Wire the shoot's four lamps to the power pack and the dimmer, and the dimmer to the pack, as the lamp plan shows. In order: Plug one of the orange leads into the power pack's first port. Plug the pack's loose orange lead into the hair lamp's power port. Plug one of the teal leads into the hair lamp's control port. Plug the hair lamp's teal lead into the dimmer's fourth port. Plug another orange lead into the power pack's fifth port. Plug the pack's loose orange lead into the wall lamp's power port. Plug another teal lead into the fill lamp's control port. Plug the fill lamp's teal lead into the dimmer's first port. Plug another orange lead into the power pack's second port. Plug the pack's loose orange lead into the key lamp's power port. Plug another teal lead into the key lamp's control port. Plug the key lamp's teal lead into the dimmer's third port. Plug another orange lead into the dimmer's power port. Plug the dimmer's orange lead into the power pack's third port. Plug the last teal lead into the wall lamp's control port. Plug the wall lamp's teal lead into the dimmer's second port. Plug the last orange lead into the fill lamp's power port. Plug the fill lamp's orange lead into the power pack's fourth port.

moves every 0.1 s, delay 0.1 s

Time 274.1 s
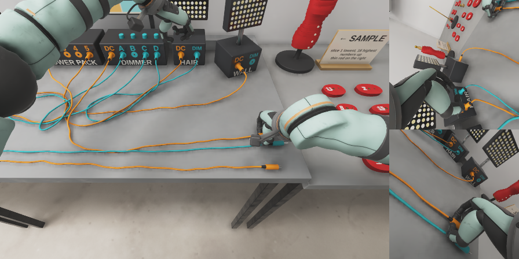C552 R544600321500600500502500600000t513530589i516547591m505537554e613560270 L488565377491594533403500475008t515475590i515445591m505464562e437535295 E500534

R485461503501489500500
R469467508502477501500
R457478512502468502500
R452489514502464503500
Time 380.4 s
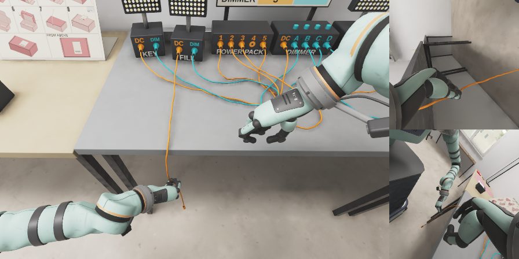C552 R531573298500600500400500501009t514524590i515555592m505536563e614557270 L482638304500571571400500500000t510462605i516460605m503457606e389590255 E500534

hold
hold
hold
hold
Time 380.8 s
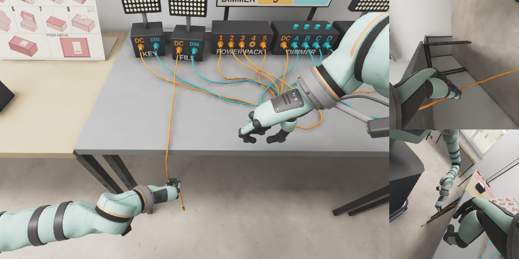C552 R531573298500600500400500501009t514524590i515555592m505536563e614557270 L482638304500571571400500500000t510462605i516460605m503457606e389590255 E500534

hold
hold
hold
hold
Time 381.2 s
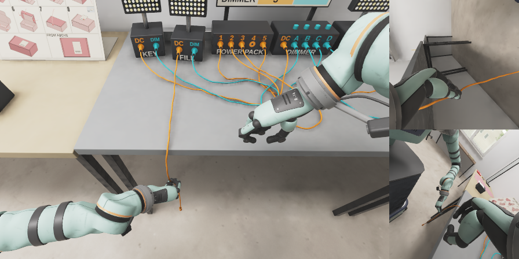C552 R531573298500600500400500501009t514524590i515555592m505536563e614557270 L482638304500571571400500500000t510462605i516460605m503457606e389590255 E500534

hold
hold
hold
hold
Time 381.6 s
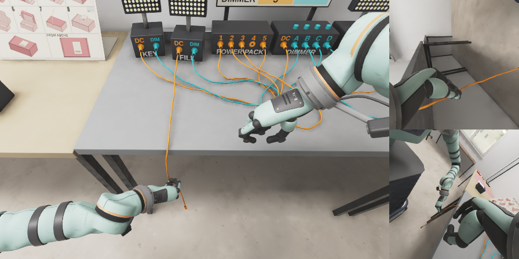C552 R531573298500600500400500501009t514524590i515555592m505536563e614557270 L482638304500571571400500500000t510462605i516460605m503457606e389590255 E500534

hold
hold
hold
hold
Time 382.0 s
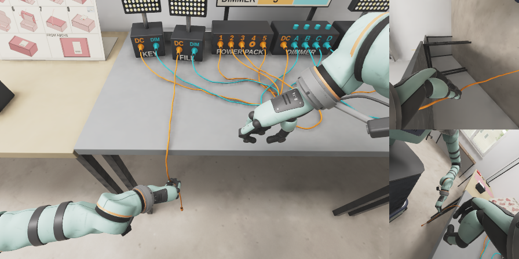C552 R531573298500600500400500501009t514524590i515555592m505536563e614557270 L482638304500571571400500500000t510462605i516460605m503457606e389590255 E500534

hold
hold
hold
hold
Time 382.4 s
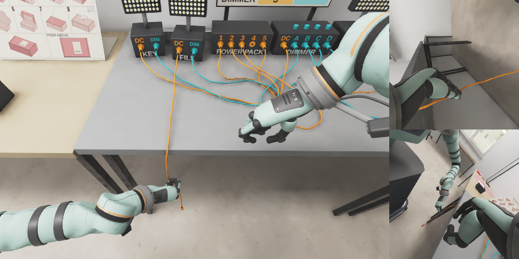C552 R531573298500600500400500501009t514524590i515555592m505536563e614557270 L482638304500571571400500500000t510462605i516460605m503457606e389590255 E500534

hold
hold
hold
hold
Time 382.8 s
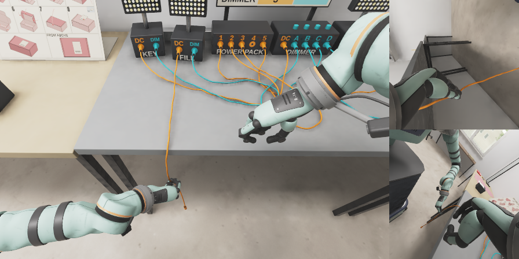C552 R531573298500600500400500501009t514524590i515555592m505536563e614557270 L482638304500571571400500500000t510462605i516460605m503457606e389590255 E500534

hold
hold
hold
hold
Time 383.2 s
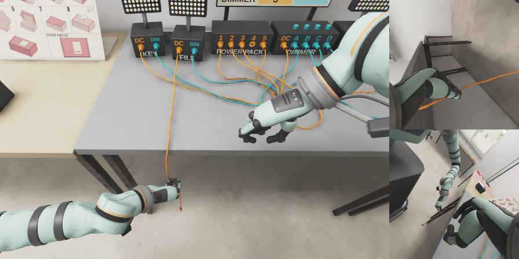C552 R531573298500600500400500501009t514524590i515555592m505536563e614557270 L482638304500571571400500500000t510462605i516460605m503457606e389590255 E500534

hold
hold
hold
hold
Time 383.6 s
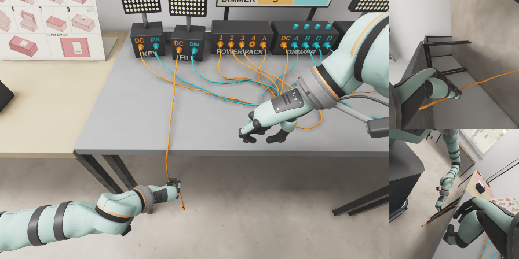C552 R531573298500600500400500501009t514524590i515555592m505536563e614557270 L482638304500571571400500500000t510462605i516460605m503457606e389590255 E500534

hold
hold
hold
hold
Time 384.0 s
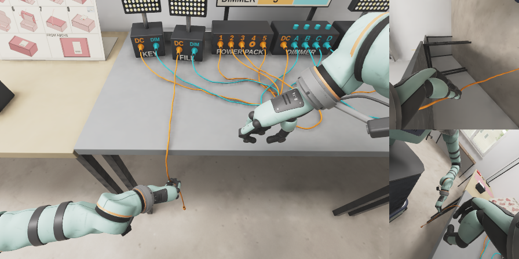C552 R531573298500600500400500501009t514524590i515555592m505536563e614557270 L482638304500571571400500500000t510462605i516460605m503457606e389590255 E500534

hold
hold
hold
hold
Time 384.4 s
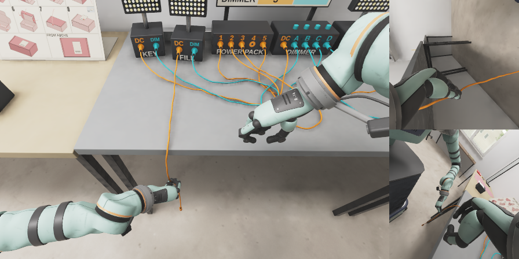C552 R531573298500600500400500501009t514524590i515555592m505536563e614557270 L482638304500571571400500500000t510462605i516460605m503457606e389590255 E500534

hold
hold
hold
hold
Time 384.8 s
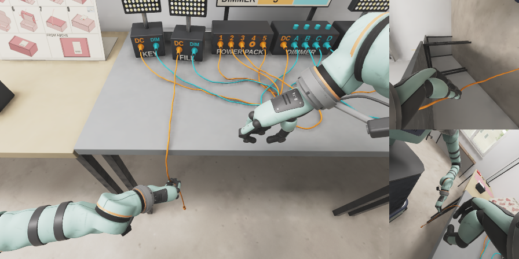C552 R531573298500600500400500501009t514524590i515555592m505536563e614557270 L482638304500571571400500500000t510462605i516460605m503457606e389590255 E500534

hold
hold
hold
hold
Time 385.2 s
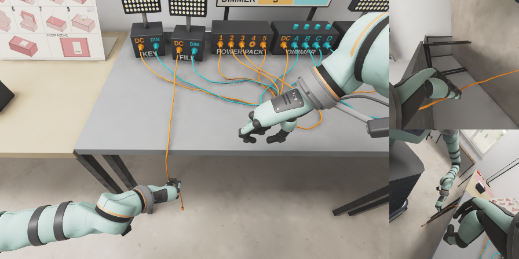C552 R531573298500600500400500501009t514524590i515555592m505536563e614557270 L482638304500571571400500500000t510462605i516460605m503457606e389590255 E500534

hold
hold
L500492498498500500500
L500485497496500500500
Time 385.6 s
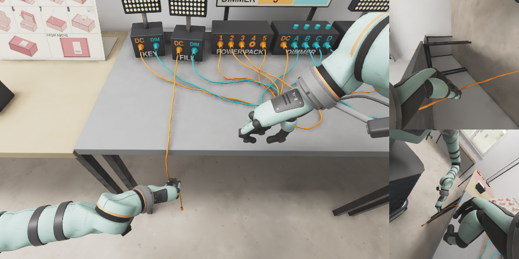C552 R531573298500600500400500501009t514524590i515555592m505536563e614557270 L482637303500571570400500500000t510462605i516460605m503457606e389590255 E500534

L501481497494500500500
L501476497492500500500
L501468496490500500500
L501461495489500500500e497462524
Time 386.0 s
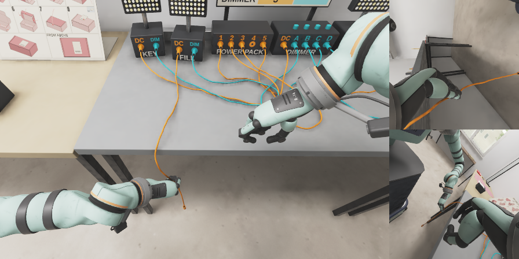C552 R531573298500600500400500501009t514524590i515555592m505536563e614557270 L482629302500578563400500500000t509462605i516460605m503457606e388584260 E500534

L501456496490501500500
L502455498492501500500
L502454499494500500500
L502454500
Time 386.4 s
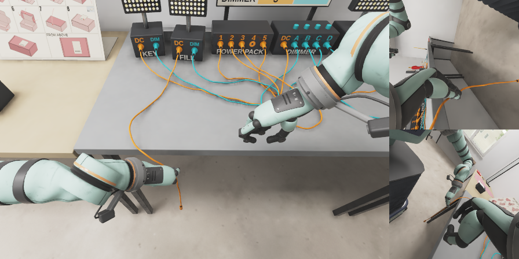C552 R531573298500600500400500501009t514524590i515555592m505536563e614557270 L483610300500586552400500501000t509462605i516460605m503457606e387567268 E500534

L502454501498500500500
L502454503498500500500
L503454504
L504455504501500500500
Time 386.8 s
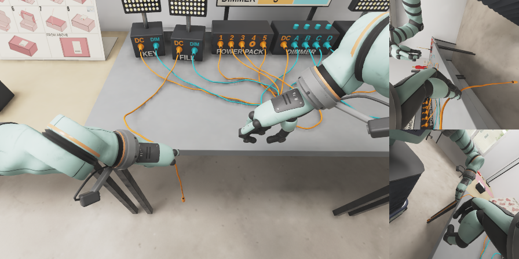C552 R531573298500600500400500501009t514524590i515555592m505536563e614557270 L483590301500587549400500500000t509462605i516460605m503457606e388552273 E500534

L505455505503500500500
L505455506504500500500
L505455507504500500500
L505456507504500500500
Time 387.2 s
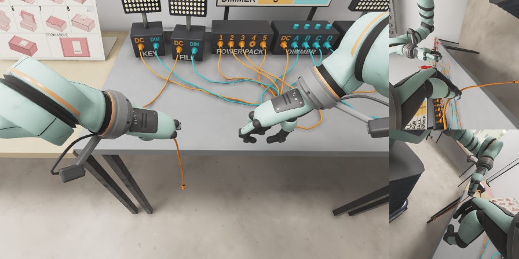C552 R531573298500600500400500501009t514524590i515555592m505536563e614557270 L486571304500585553400500500000t509462605i516460605m503457606e390539275 E500534

L505456507505500500500
L505456506505500499500
L505455506505500499500
L505456507504500500500
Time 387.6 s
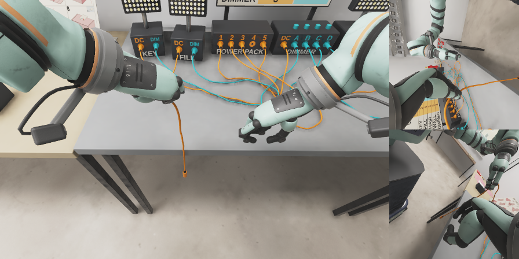C552 R531573298500600500400500501009t514524590i515555592m505536563e614557270 L488551308501581558400500501000t509462605i516460605m503457606e393528275 E500534

L506458507504500500500
L506461506505500500500
L506466507504500500500
L507471508503500500500
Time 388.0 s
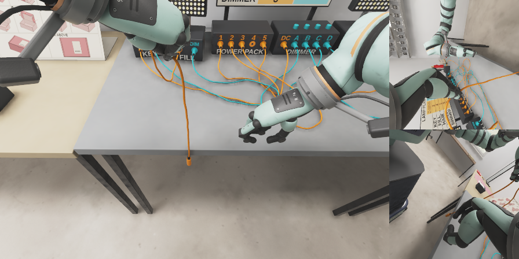C552 R531573298500600500400500501009t514524590i515555592m505536563e614557270 L490534311500578563400500501000t509462605i516460605m503457606e398520276 E500534

L510475510503500500500
L512477512503500500500
L515480513
L517484515502500499500
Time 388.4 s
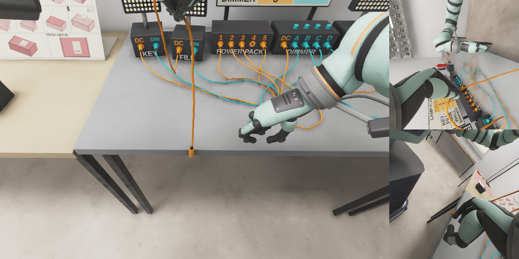C552 R531573298500600500400500501009t514524590i515555592m505536563e614557270 L495523317500576565400499501000t509462605i516460605m503457606e404515279 E500534

L518487517
L519490517
L520492517
L520494518
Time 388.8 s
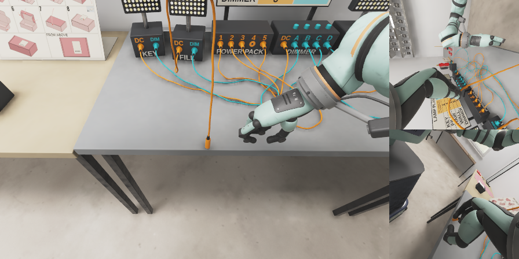C552 R531573298500600500400500501009t514524590i515555592m505536563e614557270 L504519325501575566400500501000t509462605i516460605m503457606e414513283 E500534

L520495518
L519495518
L516495515
L513496511
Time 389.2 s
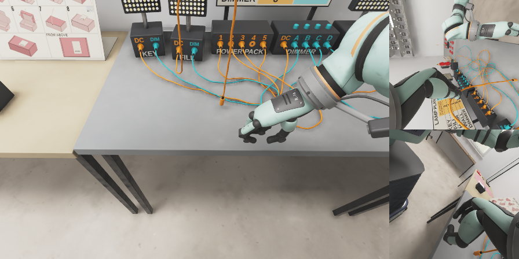C552 R531573298500600500400500501009t514524590i515555592m505536563e613557270 L513517333500575566400500501000t509462605i516460605m503457606e425513287 E500534

L507497506
hold
L498498499501500500500
hold
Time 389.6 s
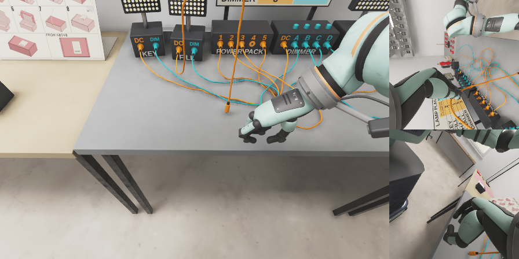C552 R531573298500600500400500501009t514524590i515555592m505536563e613557270 L516516336501575566400500501000t509462605i516460605m503457606e430513288 E500534

L499499498
hold
hold
hold
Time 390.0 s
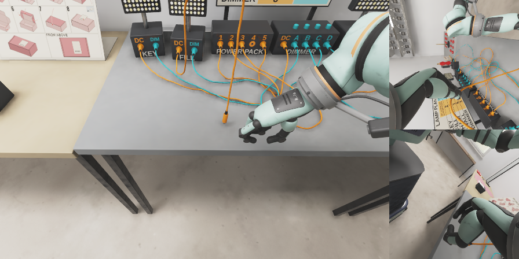C552 R531573298500600500400500501009t514524590i515555592m505536563e614557270 L516517336500575567400500501000t509462605i516460605m503457606e430513288 E500534

hold
hold
L498498498
hold
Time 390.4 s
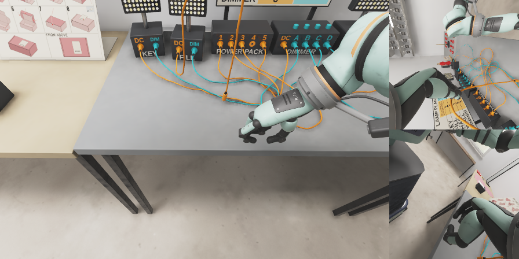C552 R531573298500600500400500501009t514524590i515555592m505536563e614557270 L516517336500575567400500501000t509462605i516460605m503457606e430513288 E500534

hold
L499498499
hold
hold
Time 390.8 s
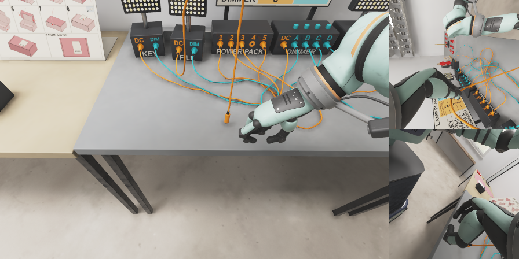C552 R531573298500600500400500501009t514524590i515555592m505536563e614557270 L515516336500575567400500501000t509462605i516460605m503457606e429513288 E500534

hold
hold
hold
hold
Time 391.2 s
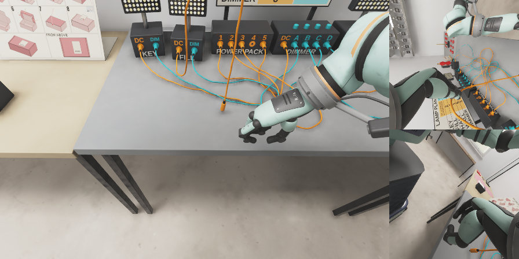C552 R531573298500600500400500501009t514524590i515555592m505536563e614557270 L515516336500575567400500501000t509462605i516460605m503457606e430513288 E500534

hold
hold
hold
hold
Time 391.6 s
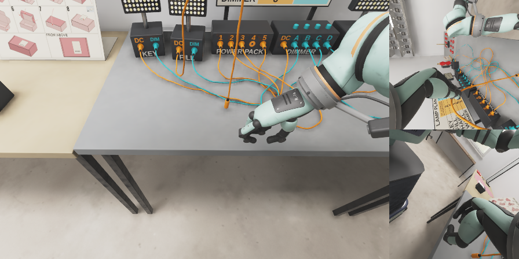C552 R531573298500600500400500501009t514524590i515555592m505536563e614557270 L515516336500575567400500501000t509462605i516460605m503457606e430513288 E500534

hold
hold
hold
hold
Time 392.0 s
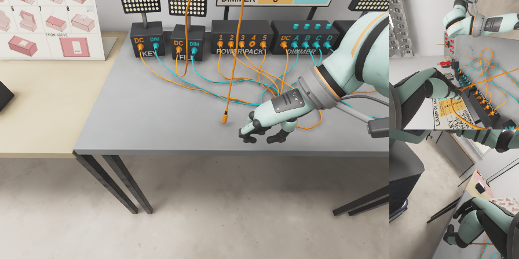C552 R531573298500600500400500501009t514524590i515555592m505536563e614557270 L515516336500575567400500501000t509462605i516460605m503457606e430513288 E500534

hold
hold
hold
hold
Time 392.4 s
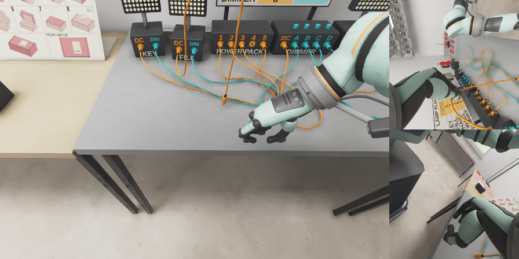C552 R531573298500600500400500501009t514524590i515555592m505536563e614557270 L515516336500575567400500501000t509462605i516460605m503457606e430513288 E500534

hold
hold
hold
hold
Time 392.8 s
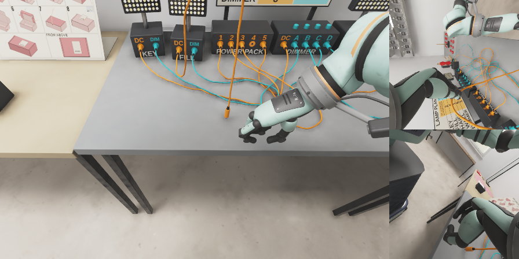C552 R531573298500600500400500501009t514524590i515555592m505536563e614557270 L515516336500575567400500501000t509462605i516460605m503457606e430513288 E500534

hold
hold
hold
hold
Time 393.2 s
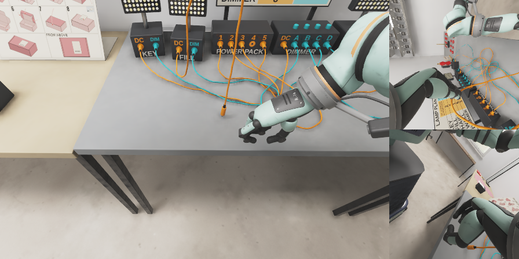C552 R531573298500600500400500501009t514524590i515555592m505536563e614557270 L515516336500575567400500501000t509462605i516460605m503457606e430513288 E500534

hold
hold
hold
hold
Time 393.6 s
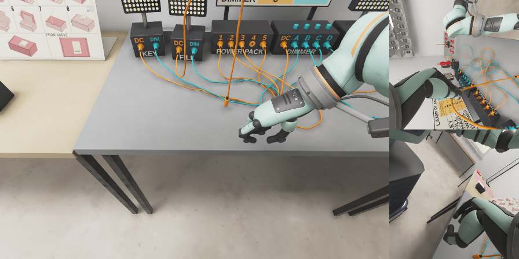C552 R531573298500600500400500501009t514524590i515555592m505536563e614557270 L515516336500575567400500501000t509462605i516460605m503457606e430513288 E500534

hold
hold
hold
hold
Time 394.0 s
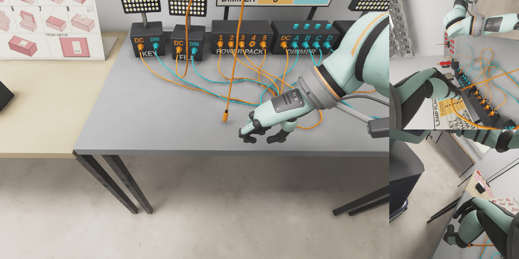C552 R531573298500600500400500501009t514524590i515555592m505536563e614557270 L515516336500575567400500501000t509462605i516460605m503457606e430513288 E500534

hold
hold
hold
hold
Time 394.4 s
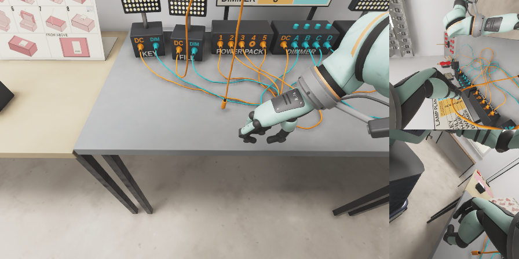C552 R531573298500600500400500501009t514524590i515555592m505536563e614557270 L515516336500575567400500501000t509462605i516460605m503457606e430513288 E500534

hold
hold
hold
hold
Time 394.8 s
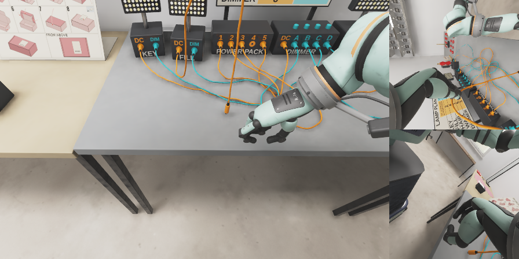C552 R531573298500600500400500501009t514524590i515555592m505536563e614557270 L515516336500575567400500501000t509462605i516460605m503457606e430513288 E500534

hold
hold
hold
hold
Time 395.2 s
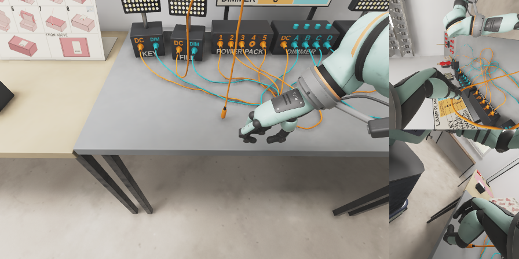C552 R531573298500600500400500501009t514524590i515555592m505536563e614557270 L515516336500575567400500501000t509462605i516460605m503457606e430513288 E500534

hold
hold
hold
hold
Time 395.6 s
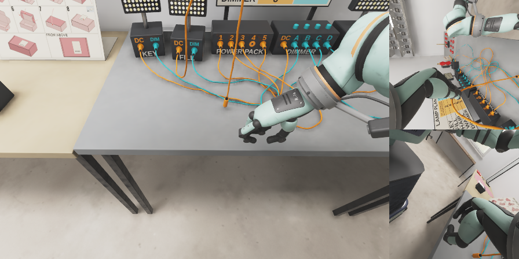C552 R531573298500600500400500501009t514524590i515555592m505536563e614557270 L515516336500575567400500501000t509462605i516460605m503457606e430513288 E500534

hold
hold
L491502499500498500500t506475489i500514493m501509495
L483506499499497500500t508464480i499521488m501513492
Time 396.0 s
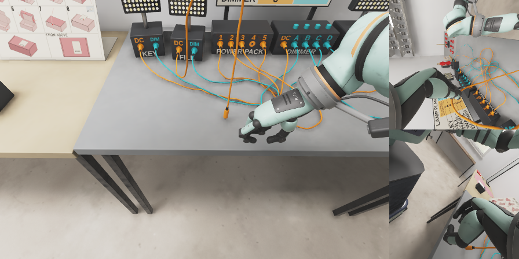C552 R531573298500600500400500501009t514524590i515555592m505536563e613557270 L515517336500575567400500500000t509462605i516460605m503457606e429513288 E500534

L475510499498497499500t510459475i498524485m501515491
L469514500497496499500t509460474
L467517501496495500500
L467518501496495500500t509466477
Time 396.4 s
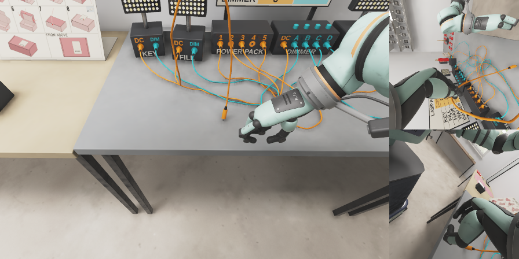C552 R531573298500600500400500501009t514524590i515555592m505536563e614557270 L504522336497577564400501494000t510455603i517464603m503458605e420516287 E500534

L468519501496494500500
L470521501495494500500
L472524501495494500500
L473526501495494499500
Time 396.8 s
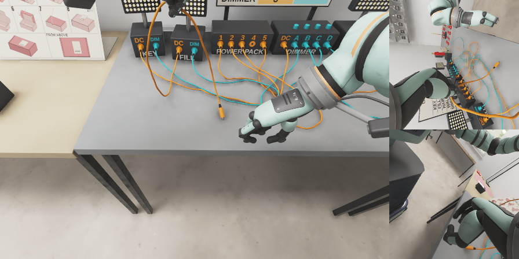C552 R531573298500600500400500501009t514524590i515555592m505536563e614557270 L490532337492581559401501486000t510454602i517464603m503458605e409521284 E500534

L474526501495494499500
L475526501495493499500
L476527502495493499500
L475528502495494499500
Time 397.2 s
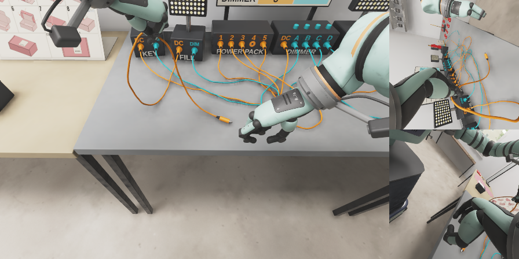C552 R531573298500600500400500501009t514524590i515555592m505536563e614557270 L478545338488585552403501476000t510454602i517464603m503458605e399527280 E500534

L475527501495494499500e484511490
L476527501495494499500e486509490
L476527502495493499500
L475526502495493499500
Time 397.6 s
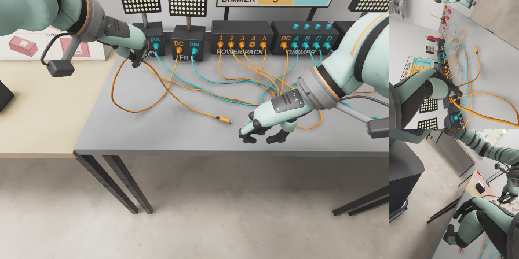C552 R531573298500600500400500501009t514524590i515555592m505536563e614558270 L467558339486589544406501467000t510454602i517464603m503459605e392532275 E500534

L475527502495493499500
L475527503495493498500
L474526504495492498500
L474525504496492498500
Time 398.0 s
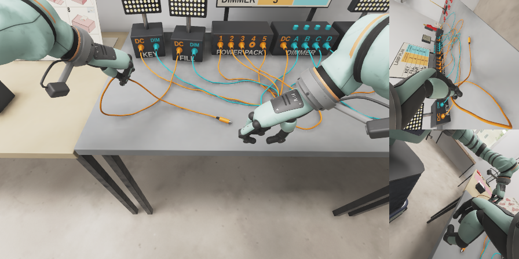C552 R531573298500600500400500501009t514524590i515555592m505536563e614558270 L456571340484592535410500457000t510454602i517465603m503459605e386537271 E500534

L474525504496492497500
L475525504495491497500
L476523504496491498500
L478520504497493498500
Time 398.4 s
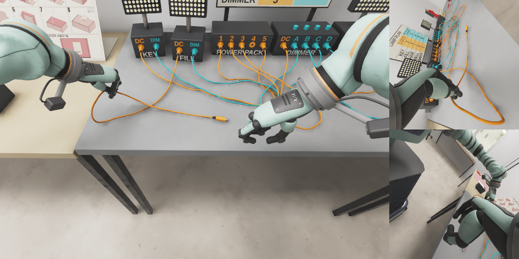C552 R531573298500600500400500501009t514524590i515555592m505536563e614558270 L445583342483595526416501445000t510454602i517465603m503459605e382541266 E500534

L482516503497494498500
L485513502497495498500
L487512502498496499500
L490510502498496499500t509469478i497519487
